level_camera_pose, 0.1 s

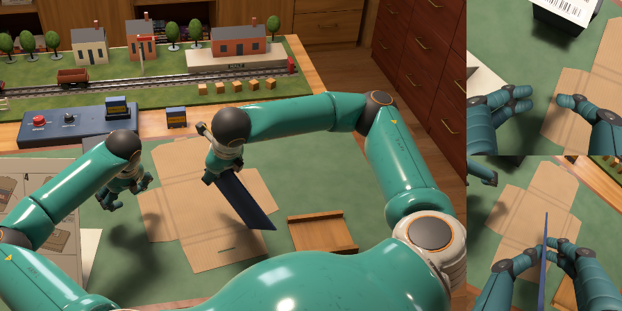R -32 746 817, -11 89 44, 70 -24 67, 0, tips 0 -6 143, 12 9 146, -12 8 145. L -260 849 844, -16 94 31, 80 -6 60, 31, tips 0 25 129, 12 -24 130, -12 -23 131. Base. Camera 920, 0 65 76, 100 0 0
R492686454489589544570476567000t500500500i500500500m500500500 L435712461484594531580494560031t500500500i500500500m500500500 B500500500

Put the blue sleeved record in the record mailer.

R491687455489585552561465571000t500528481i500478488m500483492 L435712461484594531580494560032
